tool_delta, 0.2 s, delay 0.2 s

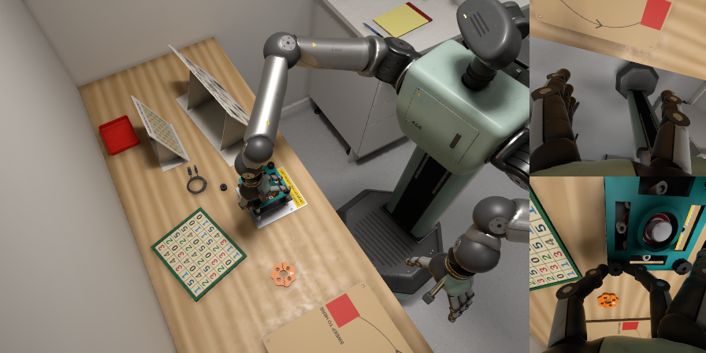R -63 1103 567, 5 100 3, 83 -6 56, 20, tips 0 -23 145, 23 103 128, 0 15 147, -23 103 129. L 368 946 255, 0 100 0, -61 0 80, 126, tips 0 76 145, 23 -74 147, 0 -74 147, -23 -74 147. Base. Camera 1222, -3 86 51, 100 4 0

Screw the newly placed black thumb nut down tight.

R499498499500494608486t500503499i500500500m500495498r500501499 L500500500 B500500500
